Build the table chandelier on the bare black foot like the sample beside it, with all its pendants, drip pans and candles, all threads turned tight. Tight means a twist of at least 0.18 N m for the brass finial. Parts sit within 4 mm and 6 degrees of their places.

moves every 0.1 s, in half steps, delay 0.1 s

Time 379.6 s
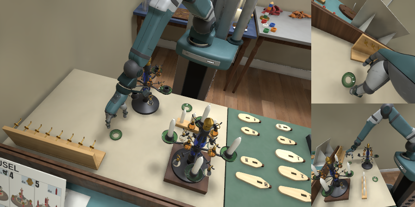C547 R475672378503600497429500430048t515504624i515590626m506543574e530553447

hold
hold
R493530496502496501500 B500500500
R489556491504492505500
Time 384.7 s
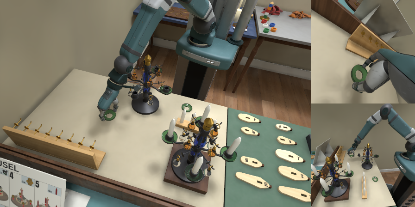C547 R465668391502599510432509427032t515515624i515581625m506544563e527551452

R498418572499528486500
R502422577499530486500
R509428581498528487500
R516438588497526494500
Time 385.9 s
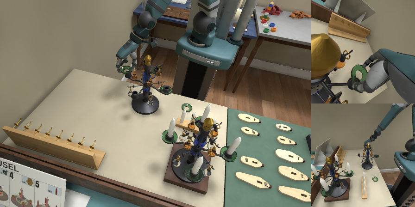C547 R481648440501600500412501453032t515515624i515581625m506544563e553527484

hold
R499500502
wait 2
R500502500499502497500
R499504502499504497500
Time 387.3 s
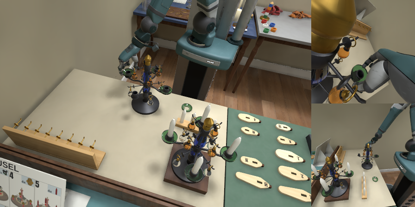C547 R481655441502600500411502454032t515515624i515581625m506544563e548529481

R500508500
hold
R500500500
hold
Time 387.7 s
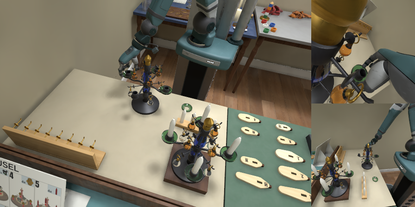C547 R481657441502600500411502454032t515515624i515581625m506544563e547530481

Rt501512499i501489499
Rt500504500i500496500
Rt500499500i500501500
Rt500497500i500503500
Rt500495500i500505500
Rt500490500i500508500m500499505
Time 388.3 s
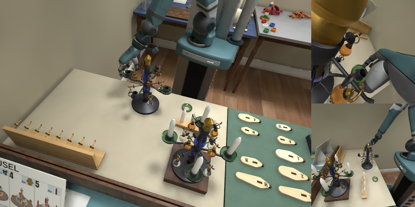C547 R482657441502600500411502454037t515512624i515584625m506544563e547530481

Rt500493500i500505500m500499507
Ri500502500m500499507
Ri500499500m500500506
hold
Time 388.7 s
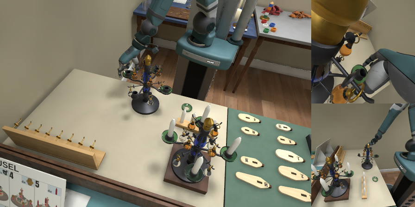C547 R482657441502600500411502454046t515505624i515589625m506543571e547530481

hold
R497468501t500498500i500502500m500500501
R498434499503498499500m500500501
R507408492510484499500
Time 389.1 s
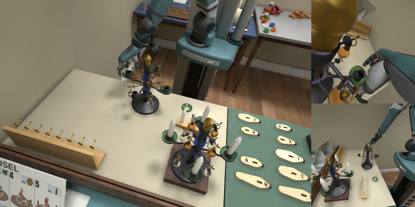C547 R481650441502600501411502454048t515504624i515590625m506543574e552528483

R515398481521466500500
R522400474527454502500
R526408471530446501500
R533422471530444501500
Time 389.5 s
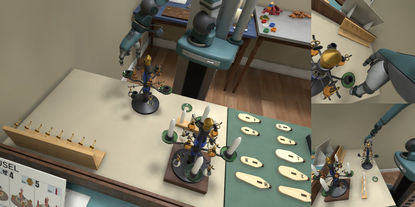C547 R485630438499598518429512431049t515503624i515590625m506543574e566525490

R536434470528442500500
R539446472528442500500
R541456473528440500500
R544468475525440501500
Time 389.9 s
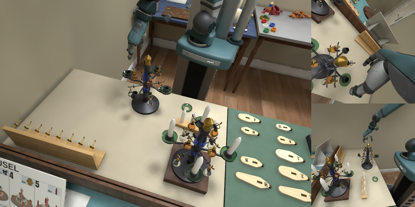C547 R492617433487593534463527411049t515503624i515590625m506543574e570524492

R546476476523440500500
R550486478523442500500
R551492476522440499500
R552500477522440499500
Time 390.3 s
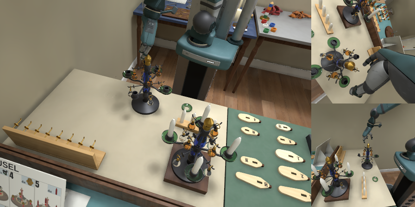C547 R501614429470587540503543410049t515503624i515590625m506543574e571524493

R553506480519440499500
R554514483519440499500
R556518484519440499500
R557524485518440497500
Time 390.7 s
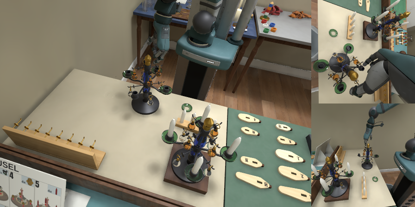C547 R511616425454582535540554426049t515503624i515590625m506543574e571524492

R556528486518440497500
R555534488519440495500
R554538490519440495500
R555544492520440493500
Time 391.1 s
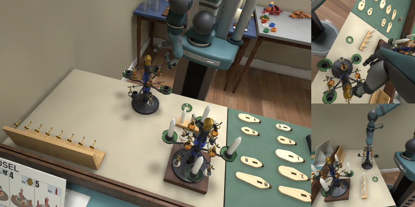C547 R522622422443579522568560458049t515503624i515590625m506543574e570524489

R554548494518440492500
R552552498519440490500
R549556498520442489500
R550564501523442488500
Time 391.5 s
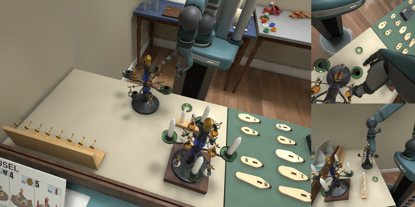C547 R534633421442581508581558500049t515503624i515590625m506543574e568525481

R548568500521442487500
R547572502522444485500
R545576505523444483500
R544580504524444482500
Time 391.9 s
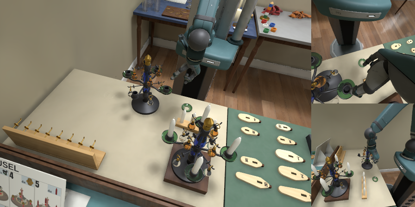C547 R545649421450586500578546543049t515503624i515590625m506543574e566529467

R543584506525446480500
R544590507528448479500
R544594507529448478500
R543594506529450478500
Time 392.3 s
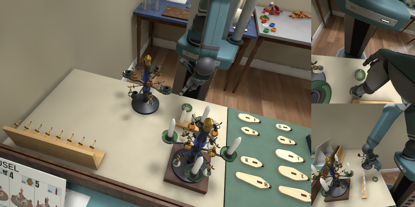C547 R556668422463593501559523577049t515503624i515590625m506543574e567540446

R539588509526456478500
R533574507522466482500
R522554506517476487500
R511528504509486492500
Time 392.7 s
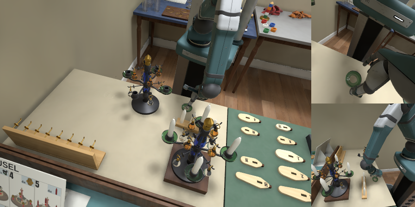C547 R563683423474596509539502592049t515503624i515590625m506543574e571554430

hold
hold
R498500499
R498502499
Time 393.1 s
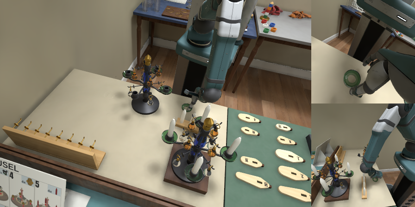C547 R564685424476597509536500593049t515503624i515590625m506543574e571555429

R495514501500502500500
R490528506498504499500
R487540506498504499500
R488542505500504500500
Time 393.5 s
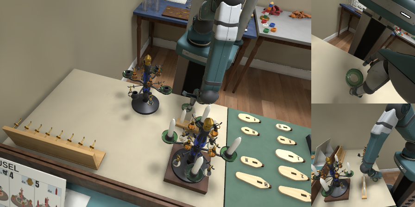C547 R562690424476597509538500592049t515503624i515590625m506543574e569558426

R492532502500504500500
R496520502
R498508503
R499502502
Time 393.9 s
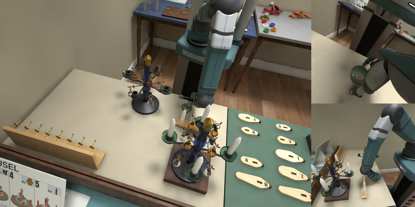C547 R561694425476597510540500592049t515503624i515590625m506543574e568562424

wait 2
Rt501505500i501495500
hold
Ri500495500
Rt500505500i500494500
Rt500505500i500494500
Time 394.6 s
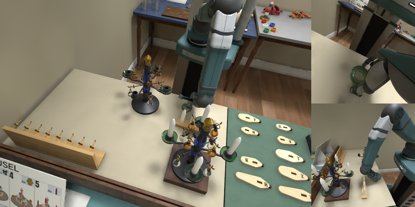C547 R561694425476597510540500592043t516507624i515587625m506543574e568562424

Ri500494500
Rt500504500i500494500
Rt500504500
Rt500504500i500495500
Rt500499500i500495500
Ri500495500
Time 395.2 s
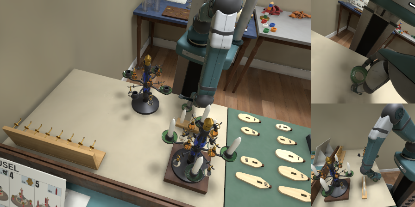C547 R561694425476597510540500592037t516510624i515580625m506543574e568562424

Rt499503500i500497500
Rt500510500i501492500m500500498
Rt500515499i501487499m500500497
Rt500515499i501485498m500500497
Rt500515498i501484497m500500497
Rm500500497
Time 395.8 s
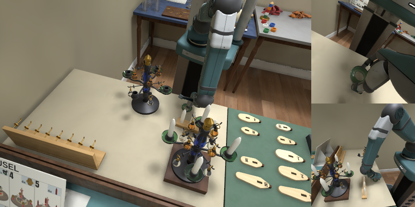C547 R561694425476597510540500592033t516512624i515578625m506543570e568562424

Ri501485498m500500497
Rm500500497
R500494500
R500478500m500500497
R496454495500502500500
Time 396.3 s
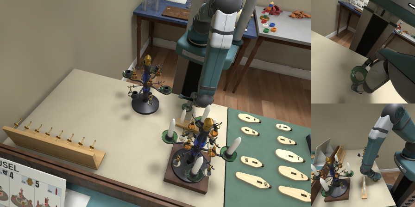C547 R561693425476597510540500592033t515513624i515579625m506543566e568560425

R491434488503504499500m500500497
R484418479504506500500
R479406469506508501500
R473400466506510501500t502515499i502484498m500501499
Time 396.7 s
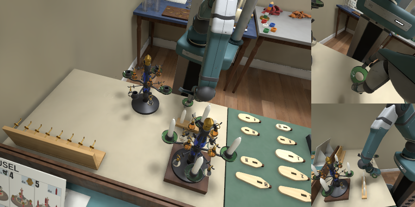C547 R558676421477596513543498590033t515513624i515579625m506543564e566551433

R467398465506512501500
R461400464506514501500
R456404461506516501500
R446412457503518502500
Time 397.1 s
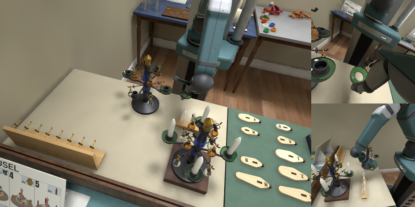C547 R549655414478596519552495585034t516512625i516578625m506544563e562545440

R435422456501520503500
R424434456500522504500
R415450456497526505500
R405470457496528507500
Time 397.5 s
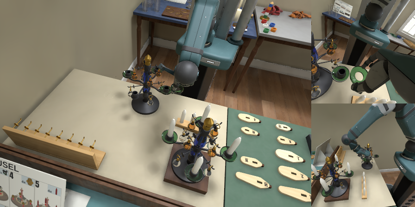C547 R534641405479595521565497576034t516512625i516578625m506544563e554546441

R399488463493526508500
R395502470492526507500
R395512479493524505500
R397522494495522501500
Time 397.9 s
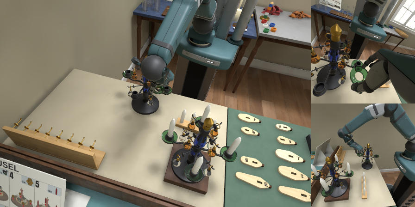C547 R511640399480596521578503562034t516512625i516578625m506544563e542554438

R403532511497518498500
R421536526498512496500
R445534531499508495500
R470524524499504495500
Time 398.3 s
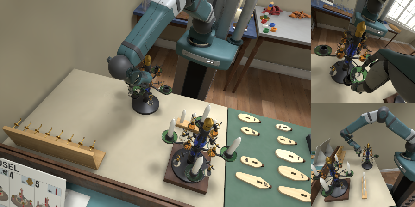C547 R494647404485597521584501554034t516512625i516578625m506544563e530561439

hold
R502502501500500500500
R503500499
hold
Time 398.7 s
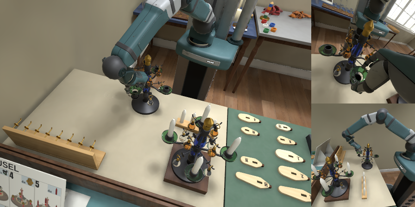C547 R493649406486597521584500553034t516512625i516578625m506544563e529562439

R500504500
R503508499499500502500
R503514499
R503516499
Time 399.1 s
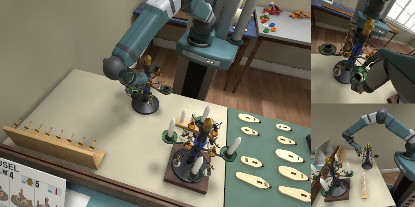C547 R493650406485597521585501553034t516512625i516578625m506544563e529562439

R500520500
R500524500
R499528502
R497524501
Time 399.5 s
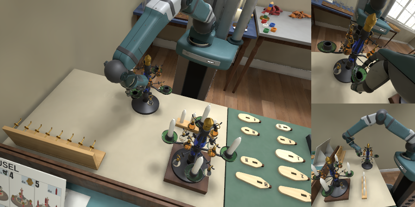C547 R493655406485597521585501553028t517518624i516577625m506544563e528564438

R498514499t499509498m500501500
Rt499508498i501482496
hold
Rt499506499i501483497
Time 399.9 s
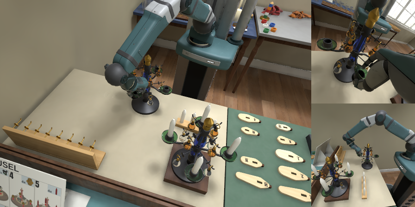C547 R493656406486597521585501553022t517523623i515574625m506545563e528565438

R498500496499500502500i501485498
hold
Ri502484497
hold
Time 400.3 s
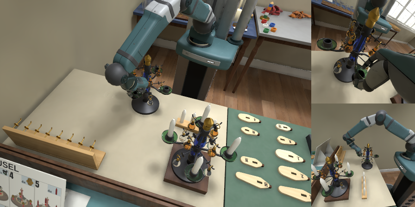C547 R493656406485597521585502553022t517523623i515574625m506545563e528564438

hold
hold
R498500499
hold
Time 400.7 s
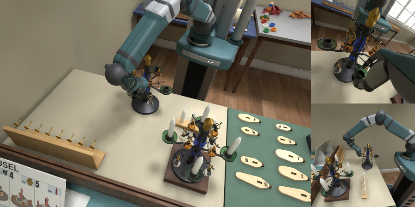C547 R493656406485597521585502553022t517522623i516574625m506545563e528564438

hold
hold
R500500500
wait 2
Rt498508499
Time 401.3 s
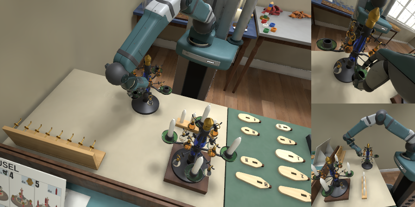C547 R494656406485597521585502553023t517522623i516573625m506545563e528564438

R500500500
hold
hold
hold
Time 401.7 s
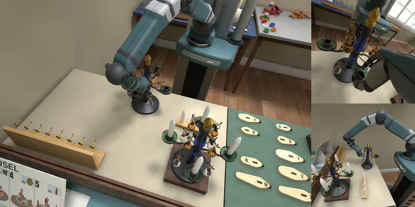C547 R494656406485597521585502553023t516521624i516573625m506545563e528563439

Rt500507499i501488497
Rt500503500i500496500
Rt500499500i500501500
Rt500497500i500503500
Rt500495500i501504500
Rt500485500i500514500m500499505
